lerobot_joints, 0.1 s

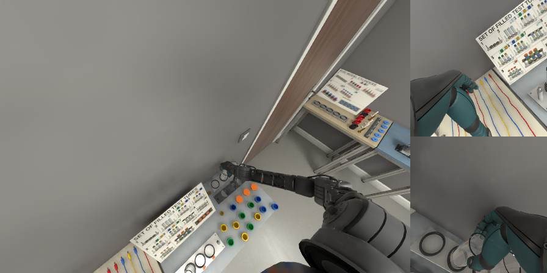R joints -9 46 -34 87 3 -26 52, 392 -351 128, 0 1 -100, 100 0 0, 46, tips 15 15 125, 24 75 126, 6 76 126, -10 40 66. L joints -13 87 -87 124 -62 -56 134, 82 367 243, 0 0 -100, -100 2 0, 96, tips 15 12 123, 21 -106 124, 4 -106 125, -13 -107 122. Torso joints 705. Base. Camera 217 -43 1057, 45 -34 -83, -60 -80 0
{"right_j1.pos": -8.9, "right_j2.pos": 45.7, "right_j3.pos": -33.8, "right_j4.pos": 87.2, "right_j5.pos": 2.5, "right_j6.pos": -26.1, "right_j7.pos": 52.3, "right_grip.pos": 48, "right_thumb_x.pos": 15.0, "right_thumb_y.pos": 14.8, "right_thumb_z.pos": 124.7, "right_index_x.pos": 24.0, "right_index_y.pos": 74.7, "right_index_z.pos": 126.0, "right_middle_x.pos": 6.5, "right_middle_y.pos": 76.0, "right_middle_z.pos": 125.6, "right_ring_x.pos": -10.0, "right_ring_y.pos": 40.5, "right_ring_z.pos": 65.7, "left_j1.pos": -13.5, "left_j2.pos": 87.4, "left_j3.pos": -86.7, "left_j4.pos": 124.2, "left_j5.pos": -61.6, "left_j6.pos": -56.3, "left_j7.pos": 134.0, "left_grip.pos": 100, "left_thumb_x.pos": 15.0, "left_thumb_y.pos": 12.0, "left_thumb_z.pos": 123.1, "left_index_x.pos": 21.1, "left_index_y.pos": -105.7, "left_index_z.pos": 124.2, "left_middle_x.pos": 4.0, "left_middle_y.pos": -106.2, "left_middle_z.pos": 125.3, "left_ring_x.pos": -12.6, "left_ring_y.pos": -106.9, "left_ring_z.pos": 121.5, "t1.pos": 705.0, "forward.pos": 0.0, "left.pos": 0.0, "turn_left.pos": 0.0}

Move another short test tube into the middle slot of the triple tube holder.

{"right_j1.pos": -8.9, "right_j2.pos": 45.9, "right_j3.pos": -33.8, "right_j4.pos": 87.5, "right_j5.pos": 2.7, "right_j6.pos": -26.3, "right_j7.pos": 52.3, "right_grip.pos": 31, "right_thumb_x.pos": 16.0, "right_thumb_y.pos": 25.8, "right_thumb_z.pos": 123.7, "right_index_x.pos": 23.0, "right_index_y.pos": 70.7, "right_index_z.pos": 125.0, "right_middle_x.pos": 6.5, "right_middle_y.pos": 71.1, "right_middle_z.pos": 124.6, "right_ring_x.pos": -10.0, "right_ring_y.pos": 40.5, "right_ring_z.pos": 63.7, "left_j1.pos": -13.5, "left_j2.pos": 87.4, "left_j3.pos": -86.7, "left_j4.pos": 124.2, "left_j5.pos": -61.6, "left_j6.pos": -56.3, "left_j7.pos": 134.0, "left_grip.pos": 100, "left_thumb_x.pos": 15.0, "left_thumb_y.pos": 11.9, "left_thumb_z.pos": 123.1, "left_index_x.pos": 21.1, "left_index_y.pos": -105.6, "left_index_z.pos": 124.2, "left_middle_x.pos": 4.0, "left_middle_y.pos": -106.2, "left_middle_z.pos": 125.3, "left_ring_x.pos": -12.6, "left_ring_y.pos": -106.9, "left_ring_z.pos": 121.5, "t1.pos": 705.0, "forward.pos": 0.0, "left.pos": 0.0, "turn_left.pos": 0.0}
